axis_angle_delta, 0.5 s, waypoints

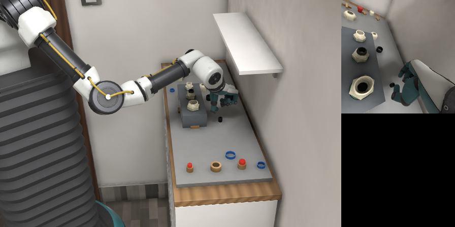R 527 -431 62, 0 2 -100, 97 26 0, 12, tips 17 28 107, 17 66 108, 6 43 74, -10 40 66, -21 39 59. Base. Camera -264 -1292 796, 47 70 -54, 81 -58 -3

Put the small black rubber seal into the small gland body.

position: 0.1 -0.5 -4.1; rotation: -0.87 -0.37 0.32 1.6; gripper: 1.2; thumb: 0.0 0.0 0.0; index: 0.0 0.1 0.0; middle: 0.0 0.0 0.1; ring: 0.0 0.0 0.0; little: 0.0 0.0 0.0
base: 0.0 0.0 0.0
